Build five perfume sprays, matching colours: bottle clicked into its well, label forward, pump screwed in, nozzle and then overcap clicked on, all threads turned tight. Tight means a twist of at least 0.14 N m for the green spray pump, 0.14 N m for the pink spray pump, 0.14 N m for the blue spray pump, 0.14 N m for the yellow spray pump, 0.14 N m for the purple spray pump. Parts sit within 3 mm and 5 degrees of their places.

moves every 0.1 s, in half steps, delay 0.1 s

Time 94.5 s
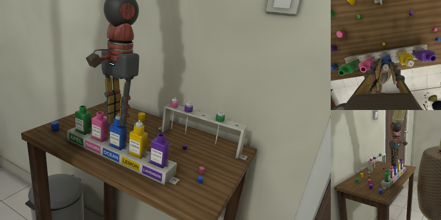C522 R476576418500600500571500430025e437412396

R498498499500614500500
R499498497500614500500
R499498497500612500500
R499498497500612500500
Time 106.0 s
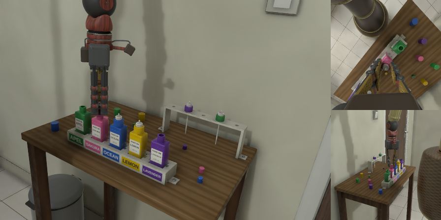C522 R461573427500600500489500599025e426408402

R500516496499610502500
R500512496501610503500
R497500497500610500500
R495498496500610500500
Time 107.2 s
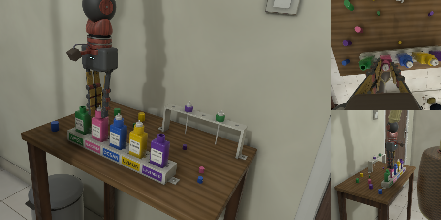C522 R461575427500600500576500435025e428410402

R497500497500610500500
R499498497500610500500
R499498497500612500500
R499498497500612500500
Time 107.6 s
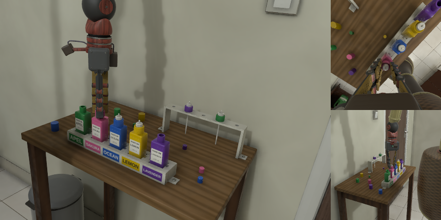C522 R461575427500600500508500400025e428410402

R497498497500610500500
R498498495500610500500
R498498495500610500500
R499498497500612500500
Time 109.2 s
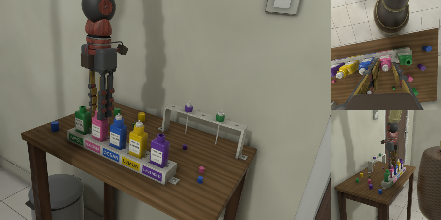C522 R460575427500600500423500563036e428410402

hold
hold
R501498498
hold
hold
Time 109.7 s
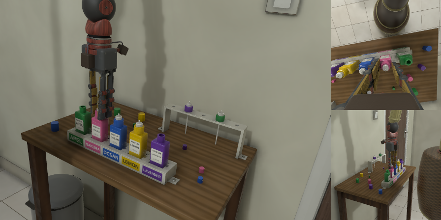C522 R461575427500600500423500563036e428410402

hold
R501498498500474500500
R501498498500444500500
R501496498500416500500
R499496497500398500500
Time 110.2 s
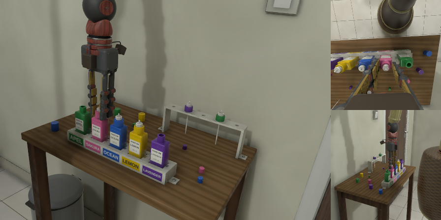C522 R461575427500600500412500548036e428410402

R499496497500390500500
R499498497500388500500
R499498497502388501500
R499498497502388501500
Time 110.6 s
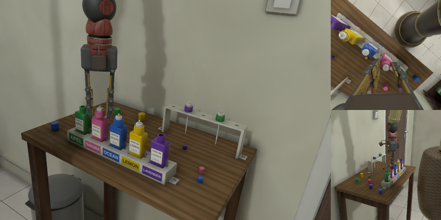C522 R461575427500600500404500474036e428410402

R499496497500388500500
R501496498500386500500
R501496498500388500500
R499498497500388500500
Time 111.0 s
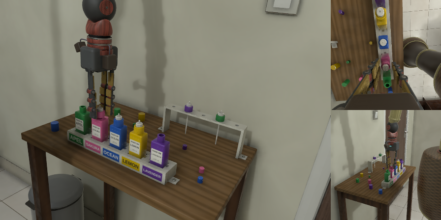C522 R461575427500600500453500412036e428410402

R499496497500388500500
R499496497500388500500
R501496498502388501500
R499498497502388501500
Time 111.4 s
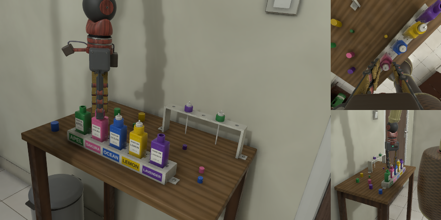C522 R461575427500600500531500405036e428410402

R499498497500388500500
R499498497501388498500
R501496498501386498500
R499496497500390500479
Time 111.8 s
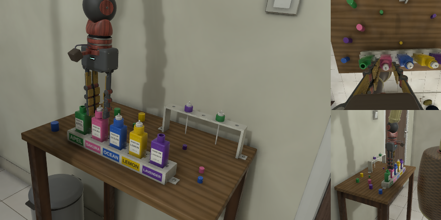C522 R461575427500600500590500457036e428410402

R499496497500406500500
R501498498500428500500
R501498498500458500500
R498496499500490500500
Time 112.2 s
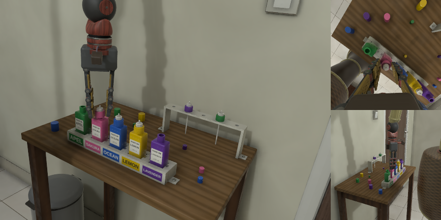C522 R461575427500600500597500523031e428410402

R498496499500524500500
R499496497500554500500
R499498497500582500500
R499498497500602500500
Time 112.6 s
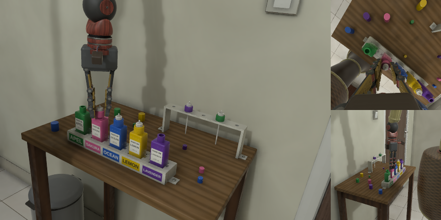C522 R461575427500600500599500512025e428410402

R499498497500612500500
R499498497500612500500
R499498497500612500500
R499498497500612500500
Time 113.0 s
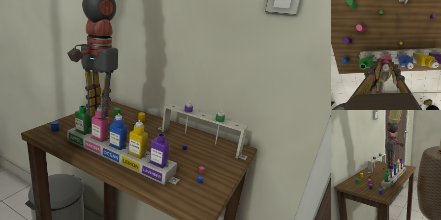C522 R461575427500600500580500440025e428410402

R501498498500612500500
R501498498500612500500
R499498497500614500500
R499498497500614500500
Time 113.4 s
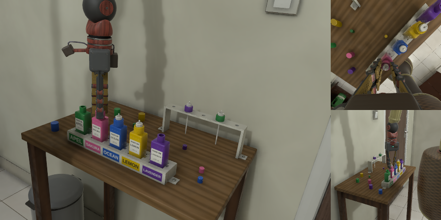C522 R461575427500600500511500401025e428410402

R500498496500612500500
R500498496500612500500
R499498497500612500500
R499498497498612499500
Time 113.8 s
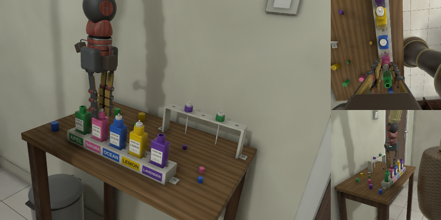C522 R461575427500600501435500424025e428410402

R499498497498612499500
R499498497500612500500
R500498496500612500500
R500498496500610500511
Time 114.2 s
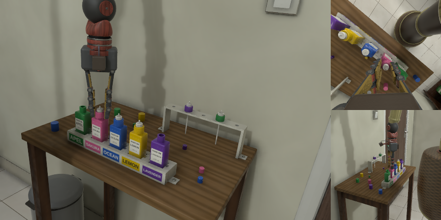C522 R461576427500600500400500494025e428410402

R500498496500596500500
R499498497500574500500
R499498497500540500500
R498496499500514500500
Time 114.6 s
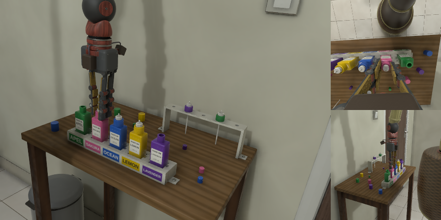C522 R461576427500600501419500558030e428410402

hold
hold
hold
hold
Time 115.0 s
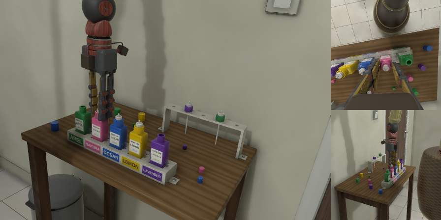C522 R461576427500600500423500563036e428410402

hold
R501498498500474500500
R501498498500444500500
R499498497500416500500
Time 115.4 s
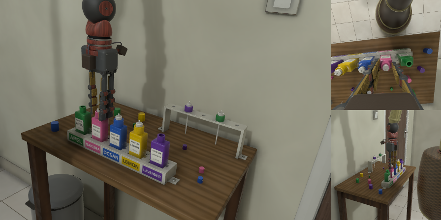C522 R461576427500600500415500553036e428410402

R499496497500398500500
R499496497500390500500
R501496498500388500500
R499498497500388500500
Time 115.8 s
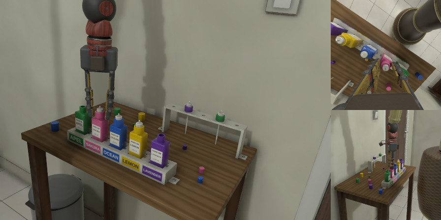C522 R461576427500600500401500483036e428410402

R499498497500388500500
R499496497500388500500
R501496498500388500500
R501496498500388500500
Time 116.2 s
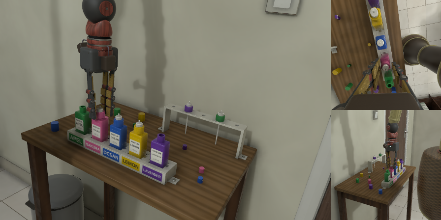C522 R461576427500600500444500417036e428411403

R499498497502388501500
R499496497502388501500
R499496497500388500500
R501496498500388500500
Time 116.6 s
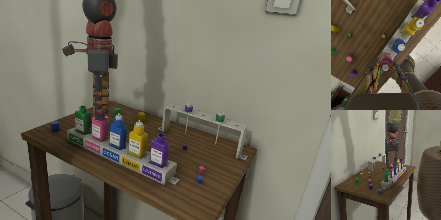C522 R461576427500600500521500402036e428410402

R499498497500388500500
R499498497500388500500
R499498497501386498500
R501496498501386498500
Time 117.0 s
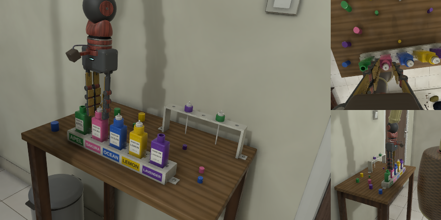C522 R461576427500600500586500448036e428411402

R499496497500390500479
R499496497500408500500
R501498498500428500500
R501498498500458500500
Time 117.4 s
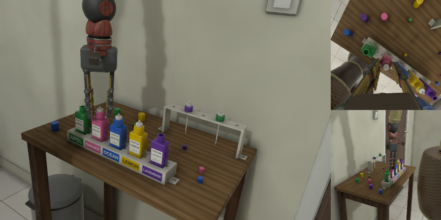C522 R461576427500600500598500518036e428410402

R498498499500488500500
R498496499500526500500
R499496497500556500500
R499498497500582500500
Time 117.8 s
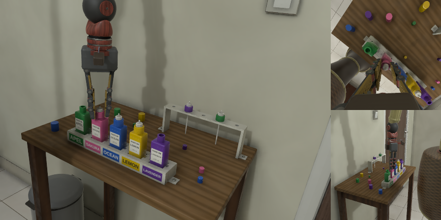C522 R461576427500600500598500517025e428411402

R499498497500602500500
R499498497500610500500
R501498498500612500500
R501498498500612500500
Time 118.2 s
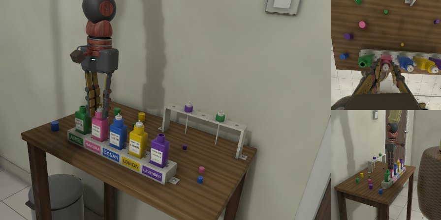C522 R461576427500600500585500448025e428411402

R499498497500612500500
R499498497501612498500
R499498497500614500500
R499498497500614500500
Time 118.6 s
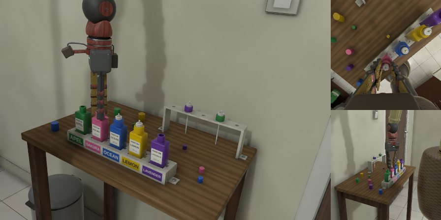C522 R461576427500600500521500402025e428411402

R501498496500612500500
R500498496500612500500
R500498496500612500500
R499498497498612499500
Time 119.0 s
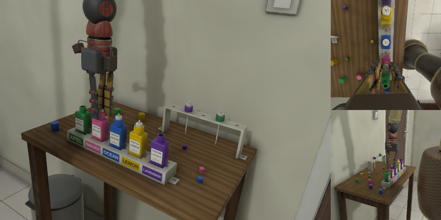C522 R461576427500600501443500418025e428411402

R499498497498612499500
R499498497500612500500
R500498496500612500500
R500498496500612500500
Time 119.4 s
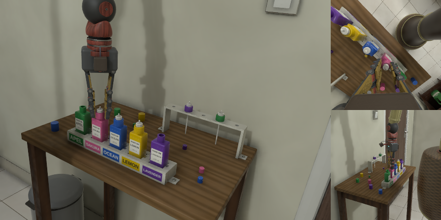C522 R461576427500600500401501484025e428411402

R499498497499610502500
R499498497500596500500
R499496497500574500500
R499496497500544500500
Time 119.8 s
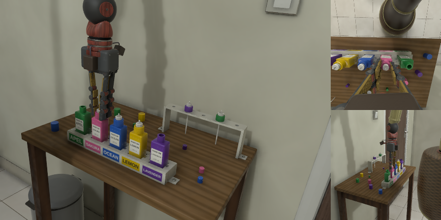C522 R461576427500600500415500553025e428411402

hold
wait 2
R497496497500502500514
hold
hold
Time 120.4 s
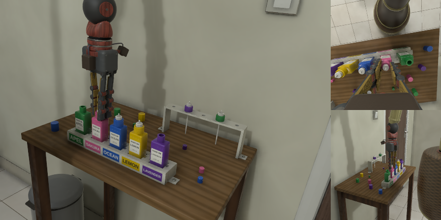C522 R461576427500600501422500562025e428411402

R499496497
hold
hold
R501486498
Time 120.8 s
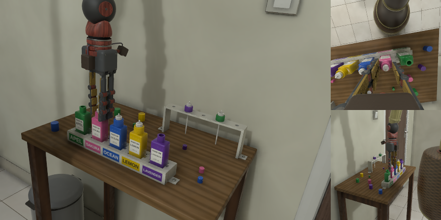C522 R461576427500600500422500563039e428411402

R501466498
R512442503500486500500
R529428509500458500500
R552438521500426500500
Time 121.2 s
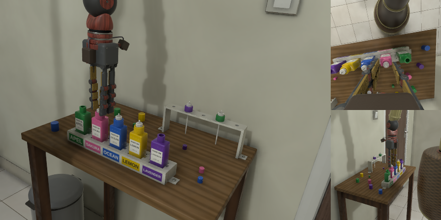C522 R462570427500600500420500560039e425407400

R572468531500402500500
R581492534498388499500
R583500535500386500500
R581496534500386500500
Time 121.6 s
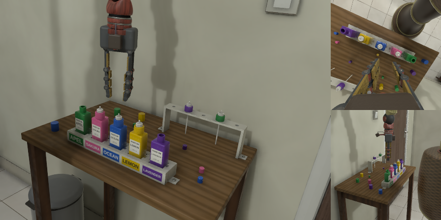C522 R475562433500600500400500500039e428406400

R578496531501384498500
R578494531501384498500
R578496531501384498500
R581496534503384499500
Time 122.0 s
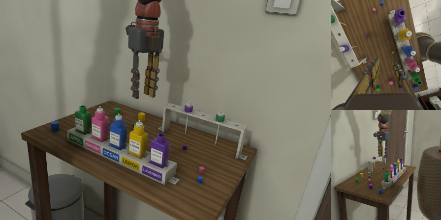C522 R492562440500600500433500426039e436412403

R581498534503386499500
R579498533501386498500
R579496533501384498500
R579498533501384498500
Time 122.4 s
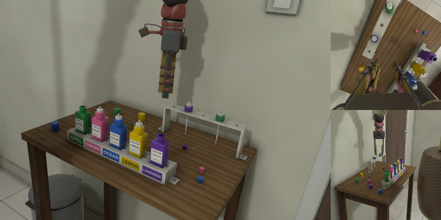C522 R509562448499600500509500400039e445421407

R577502533501386498500
R563512525501404498500
R543522517503436499500
R519524507503468499500
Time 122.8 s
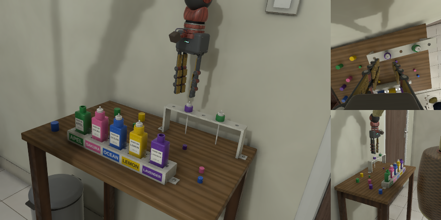C522 R526563455499600499577500436039e453432410

R504512501501488498500
hold
hold
hold
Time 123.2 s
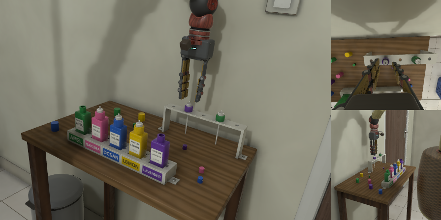C522 R529567456500600500585500448039e455436411

hold
hold
hold
R496496500
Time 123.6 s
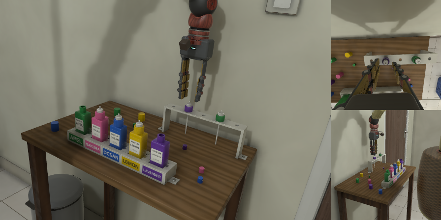C522 R528567456500600500585500448039e455436411

hold
hold
hold
R499514497
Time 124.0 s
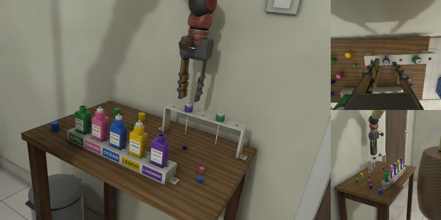C522 R528567456500600500585500448039e455436411

R501532498
R499544497
R500538500501500498476
R496524499
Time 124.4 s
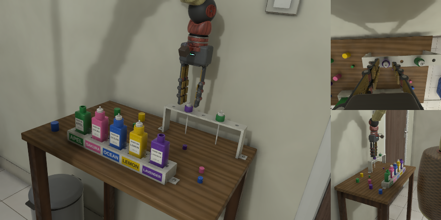C522 R529573456500600500585500448039e457440412

R496508499
hold
hold
hold
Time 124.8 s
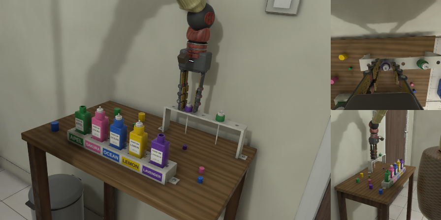C522 R528576456500600500585500448031e457442413

hold
hold
hold
hold
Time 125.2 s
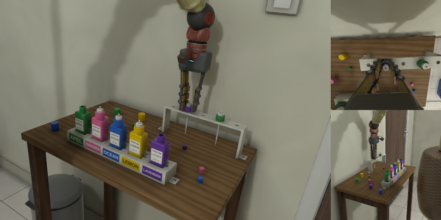C522 R528576456500600500585500448025e457442413

hold
R497496497
hold
hold
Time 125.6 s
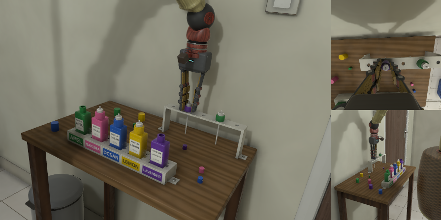C522 R528576456500600500585500448025e457442413

hold
R496474499
R498448499
R500408500
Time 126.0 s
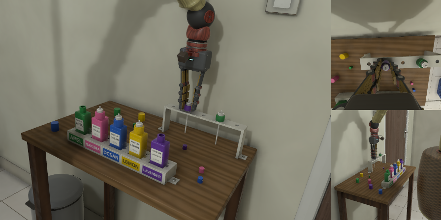C522 R528574456500600500585500448025e457441412

R497384497500498500500
R494368489500488500500
R489378474499472502500
R479416444499440502500
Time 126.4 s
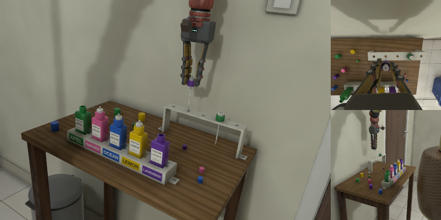C522 R528551454501600501588499453025e451427409

R466458418499408502500
R460488400499392502500
R459492398498388499500
R459496398498386499500
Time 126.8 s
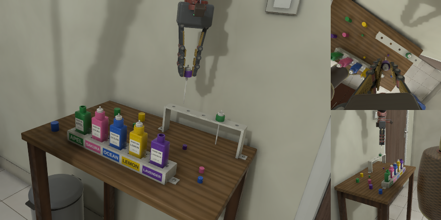C522 R521543437500600501599500516025e445414399

R458496400498386499500
R458496400497386501500
R460496400498388499500
R460500400498388499500
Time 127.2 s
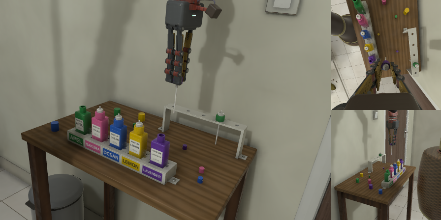C522 R512543416500600501556499583025e440405388

R461504407498396499500
R470516434497424501500
R482526465497458501500
R492522488497482501500
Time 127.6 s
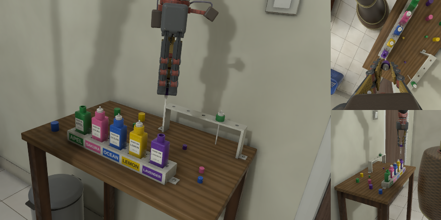C522 R506545400500600500496500600025e436401379

R498506499500494500500
hold
hold
hold
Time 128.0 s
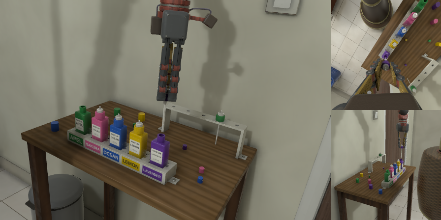C522 R506548399500600500491500600025e437402379

hold
R497518501
R497542501
R496574500
